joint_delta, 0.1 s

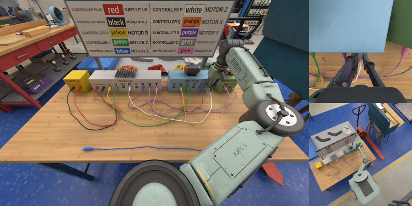R joints 67 100 -82 65 96 -100 -1, 755 -349 63, 2 0 -100, 1 -100 0, 12. Torso joints 585. Base. Head 0 46. Camera 237 0 476, 69 0 -72, 0 -100 0

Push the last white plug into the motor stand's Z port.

R479501497473492499487488 B500500500 E501500
